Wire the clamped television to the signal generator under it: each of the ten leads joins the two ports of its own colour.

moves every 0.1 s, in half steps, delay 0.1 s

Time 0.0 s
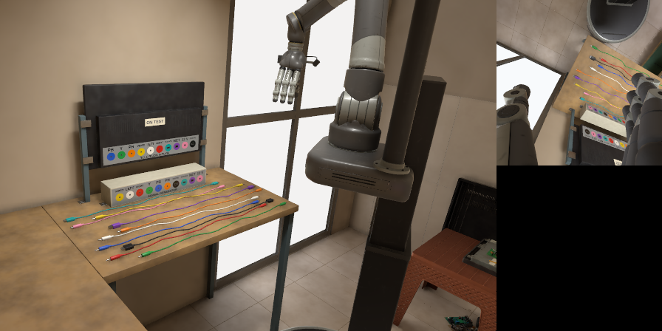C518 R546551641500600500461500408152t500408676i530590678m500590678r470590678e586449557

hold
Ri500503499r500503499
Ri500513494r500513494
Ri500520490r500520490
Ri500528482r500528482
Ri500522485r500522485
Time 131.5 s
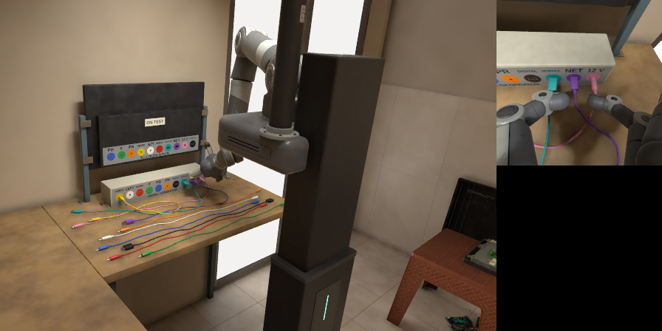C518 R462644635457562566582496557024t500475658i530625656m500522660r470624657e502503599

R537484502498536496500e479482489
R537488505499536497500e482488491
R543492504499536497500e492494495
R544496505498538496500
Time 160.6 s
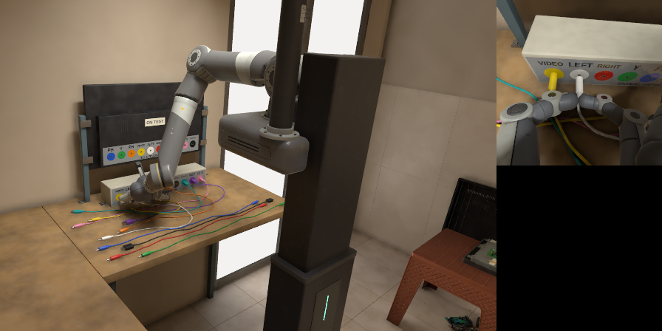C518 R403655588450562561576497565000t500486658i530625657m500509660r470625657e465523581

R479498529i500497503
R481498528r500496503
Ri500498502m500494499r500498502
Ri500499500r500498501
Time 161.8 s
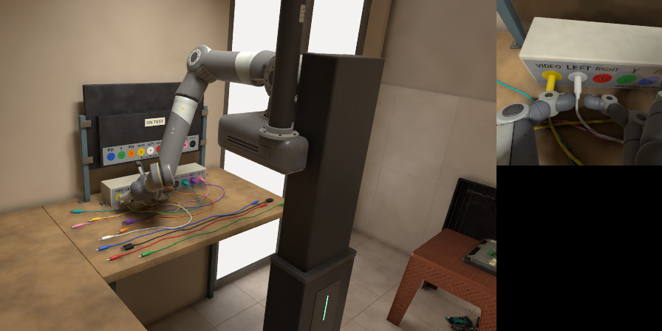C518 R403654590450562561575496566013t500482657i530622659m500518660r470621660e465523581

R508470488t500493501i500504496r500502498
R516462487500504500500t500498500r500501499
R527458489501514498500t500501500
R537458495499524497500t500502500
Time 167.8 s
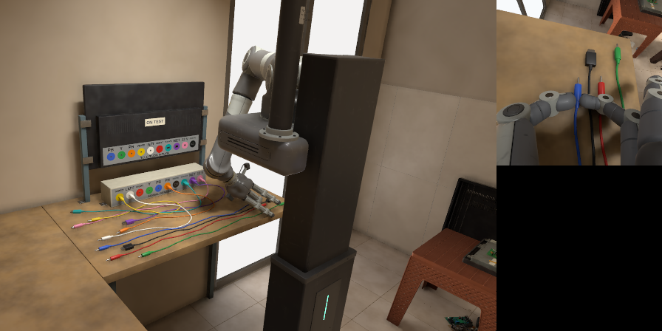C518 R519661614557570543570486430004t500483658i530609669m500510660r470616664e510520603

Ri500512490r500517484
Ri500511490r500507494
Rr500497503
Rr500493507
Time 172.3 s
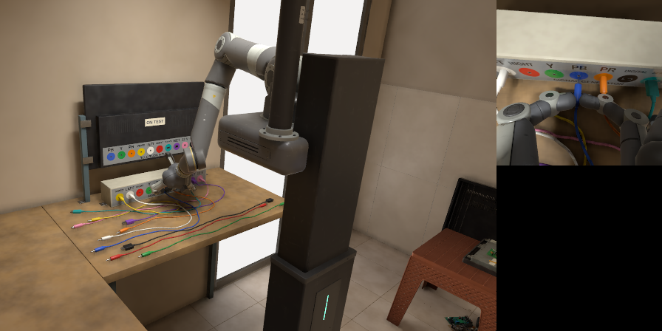C518 R426653610452571552573500569004t500483658i530626655m500510661r470626656e486511594

R494500506
hold
hold
R496500507
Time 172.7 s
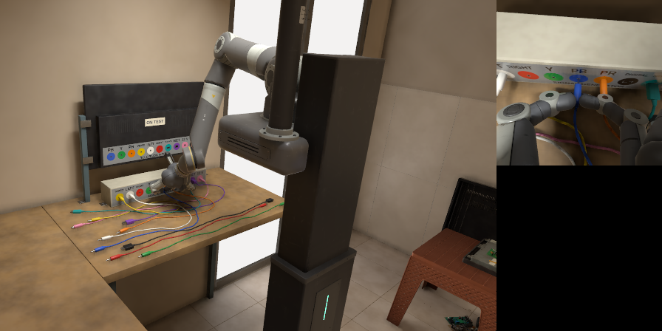C518 R425653611452571552573500569004t500483658i530626655m500510660r470626655e486511594

R492500509
R491500511
R490500512
hold
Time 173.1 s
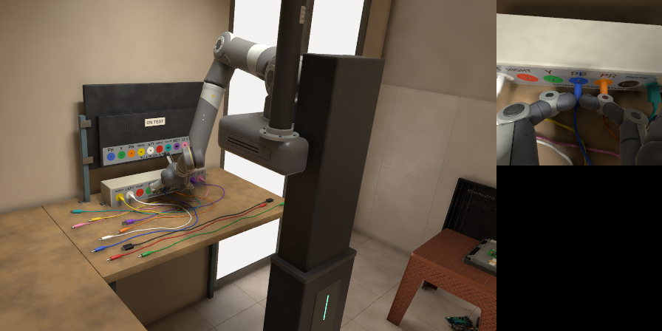C518 R425653612452571551573500568004t500483658i530626655m500510660r470626655e485511594

hold
hold
R497500505t500498500i500499501m500508499r500498502
R499500502t500497500m500509499
Rm500511499r500497503
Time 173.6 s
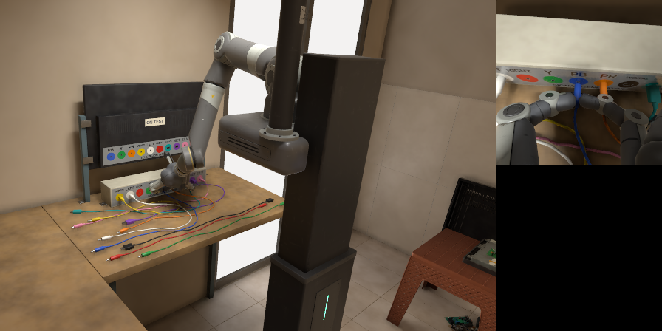C518 R425653612452571552573500568004t500483657i530625656m500511659r470626655e485511594

R501500498m500506501
R505502492505502503500t500499500m500501501
R510504488513504506500m500498501
R510508485514506507500r500497502
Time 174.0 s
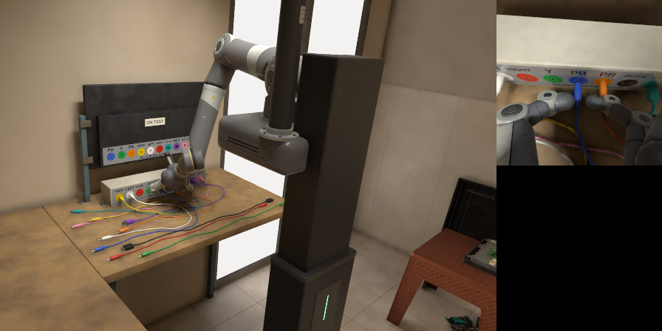C518 R425653611451568554574499567015t500481657i530625656m500519660r470625657e485512594

R509510487513506509500
R505508492508504505500m500499500
hold
Rm500499500r500501500
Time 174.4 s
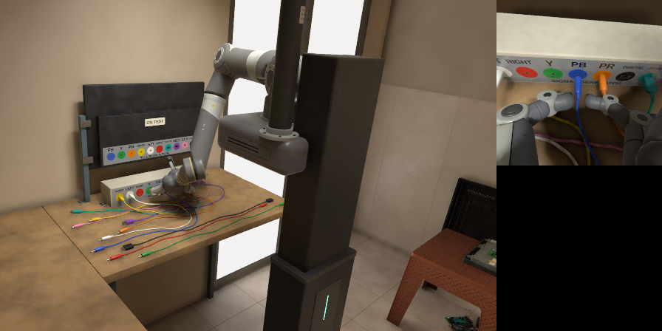C518 R427654610451562561576496565014t500480657i530625656m500517660r470623658e486520595

hold
Rt500504501m500495500r500501500
Rm500495500
R501500498t500505500m500494499
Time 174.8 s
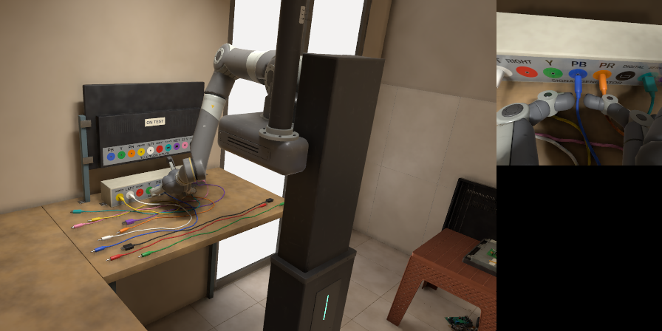C518 R427655609451562561576496565010t500482658i530625656m500515661r470624657e486520595

Rt500504500m500494500r500501499
Rt500504500m500494500
Rt500504500m500494500
R499500502t500504499m500494499
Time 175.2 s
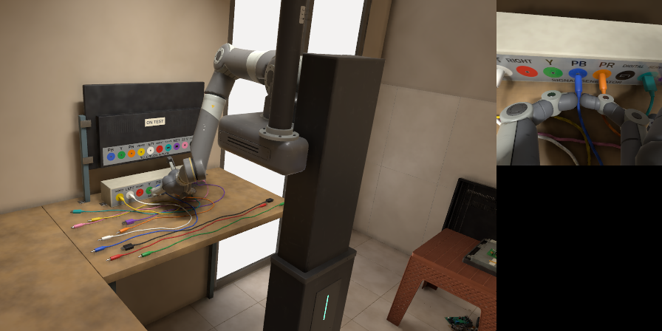C518 R427654609451562561576496565001t500486659i530625656m500511661r470623658e486520595

R494500506t500505499m500493498
R488500511t500501499i500500501m500497498
R484500518t500508494i500497503m500485490r500499501
R479498522t500516489i500494505m500473480r500496504
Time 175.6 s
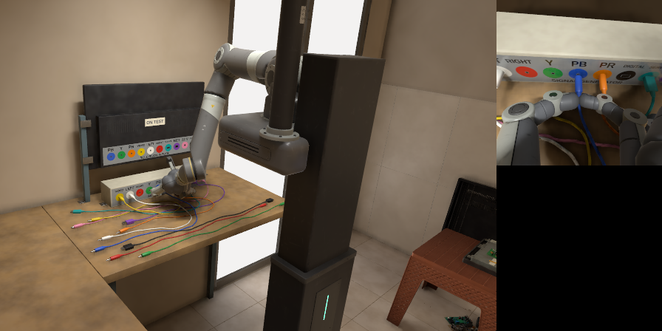C518 R426655610451562561576497565000t500488658i530625656m500509661r470623658e485520595

R476498525t500521486i500493506m500466473r500492507
R477498528t500520487i500492506r500491507
R482498524i500492506m500468476r500492506
Ri500492506r500492506
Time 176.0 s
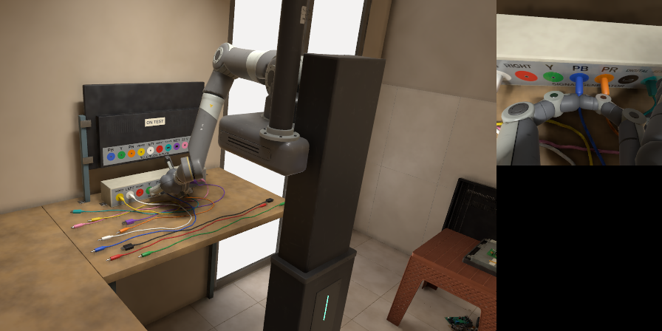C518 R425655611451562561576496565000t500489655i530617663m500507658r470618663e485520594

Ri500492505r500492506
Ri500492505r500492505
Ri500492505r500492505
Ri500492505r500493504
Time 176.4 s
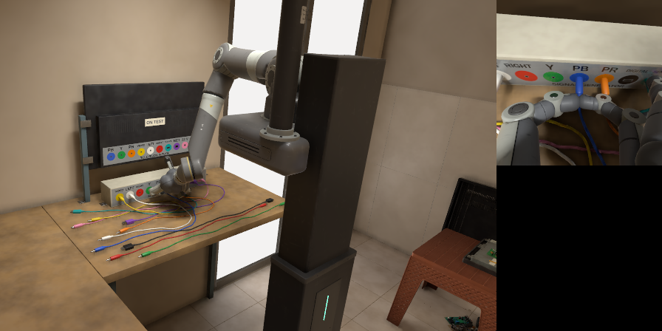C518 R425655611451562561576496565000t500489655i530607670m500507658r470611668e485520594

Ri500492505r500492505
Ri500492504r500492505
Rr500492505
hold
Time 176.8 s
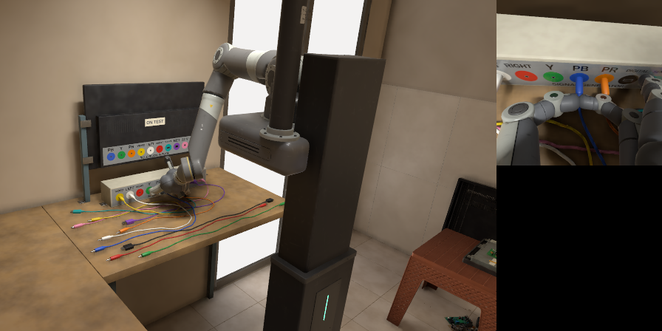C518 R425655611451562561576496565000t500489655i530598675m500507658r470605671e485520594

Ri500497501
R485498523t500518489i500499500m500469477r500497501
R494498513t500509494i500508496m500481486r500503498
R501498503t500494501i500520489m500502498r500510493
R502498501t500485502i500520488m500517501r500516489
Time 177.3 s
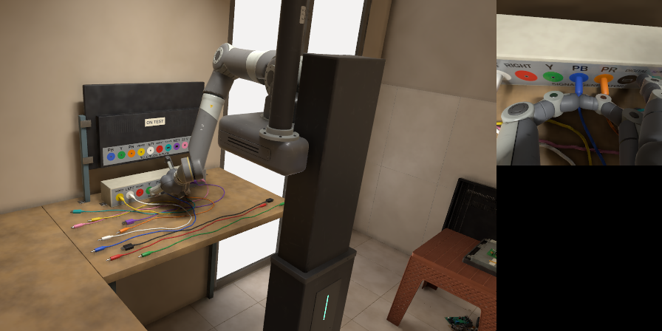C518 R425655611451562561576496565000t500489656i530599674m500507659r470605672e485520594

R502496501t500484502i500516489m500519501r500517487
R506488499t500484502i500514489m500520502r500517486
R510478495t500493501m500516502r500513488
R513468487t500498500i500506495m500506501r500507494
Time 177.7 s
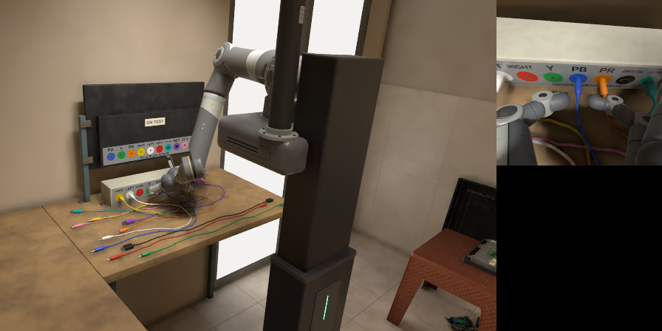C518 R426653610451562561576497565030t500473658i530621660m500526660r470624657e486519595

R517462485500502500500m500498500r500499501
R529458485499512497500r500496504
R539456492501524496500m500496500e499460497
R552462498499532494500
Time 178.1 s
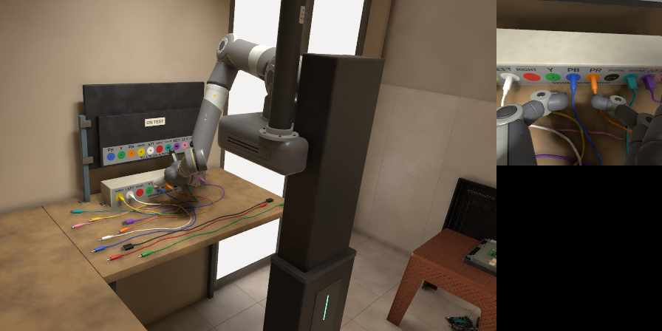C518 R432644607456563564580496560031t500472657i530624657m500527660r470626656e488512595

R562470504498536496500
R571478508498536496500
R579486511499536494500
R585492513499538494500
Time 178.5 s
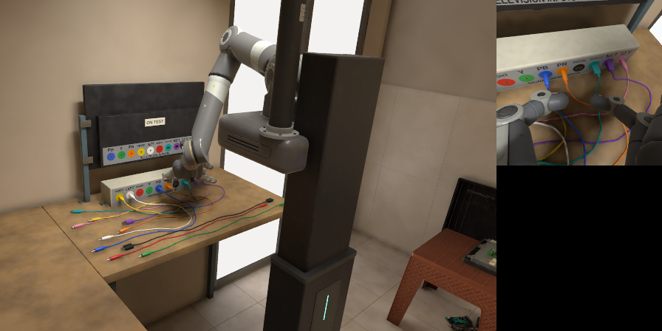C518 R446638608476565572593494537030t500472658i530625657m500525660r470625656e490506596

R589494513498538496500
R595498512496536495500
R601502511496536495500e534498510
R602506509497538498500
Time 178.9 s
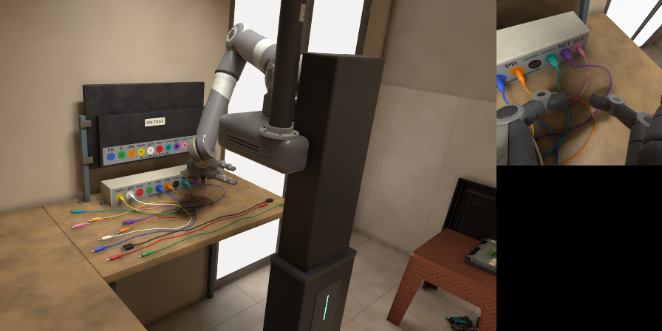C518 R467637611498567574599491510030t500472658i530625657m500525660r470625657e495503597

R598508507497536498500
R598508507496536495500
R598510504495536497500e543500511
R596514503495536497500
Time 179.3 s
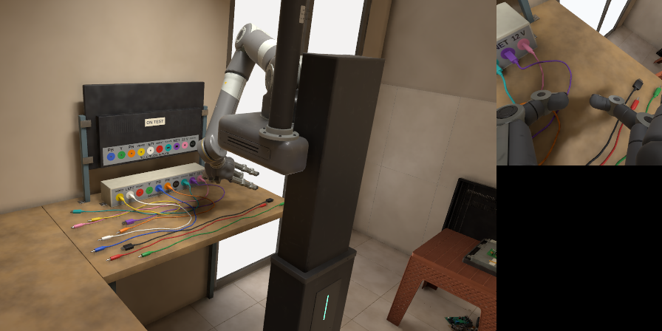C518 R490639612520569569598489483030t500472658i530625657m500525660r470625657e503503600

R595516505495536497500
R587516506496536499500e542504508
R580518505496536499500e547506509
R573520505494536498500e539508506
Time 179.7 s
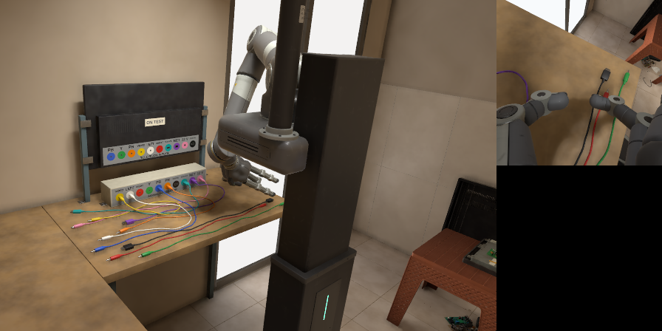C518 R511642613538572559589488457030t500472658i530625657m500525660r470625657e513503602

R562520507494534498500e537508505
R548522510496528499500
R538522511497520501500
R522512507
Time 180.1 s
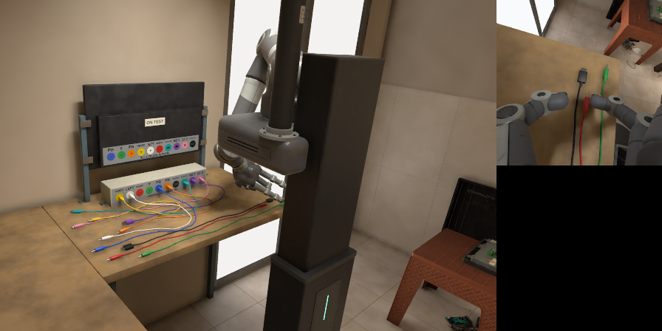C518 R524647615551573546577486438030t500472658i530625657m500525660r470625657e522505603

R506504502500502500500
hold
hold
R515518514498508499500
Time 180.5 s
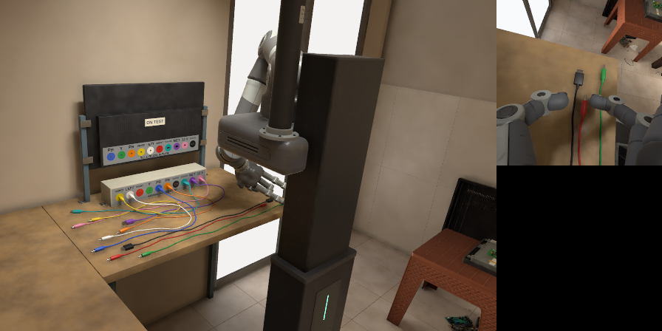C518 R526648615552573544575486436030t500472658i530625657m500525660r470625657e523506604

R529534526498514499500e523528505
R530540524500514500500e523536505
R524536518500512500500e517532504
R516530513500508500500
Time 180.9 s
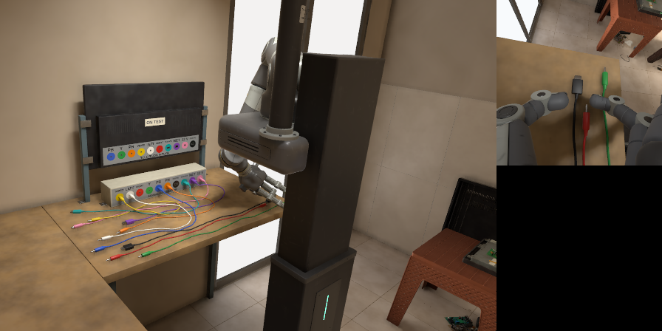C518 R532656620556573539569485429030t500472658i530625657m500525660r470625657e526512604

R511524509
R507512504
hold
R500500500
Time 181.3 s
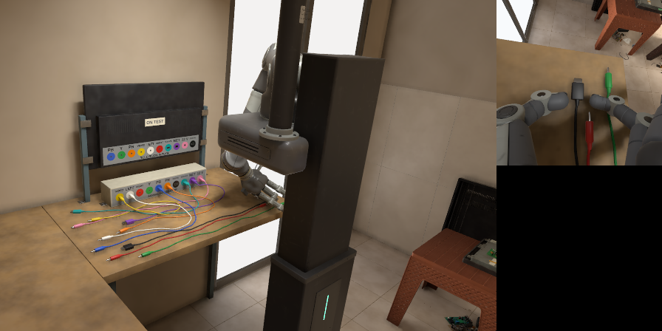C518 R534660621557573537567485427030t500472658i530625657m500525660r470625657e528516605

hold
Rt500503500m500496500
R499506497502496501500m500495500
R499510497501492503500t500504500m500495500
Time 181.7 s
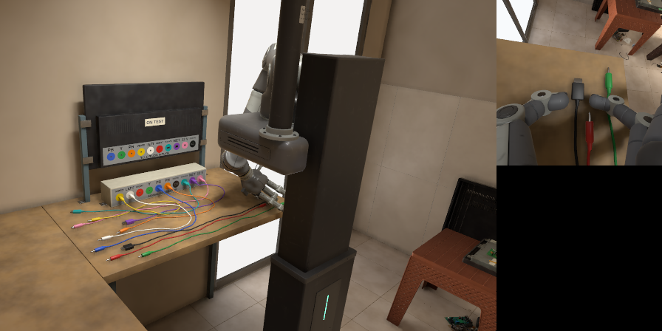C518 R534660621557573538567485428027t500473658i530625657m500524660r470625657e528517605

R498508499t500504500m500495500
Rm500495500
Rt500503501m500495500
Rt500503501m500495500
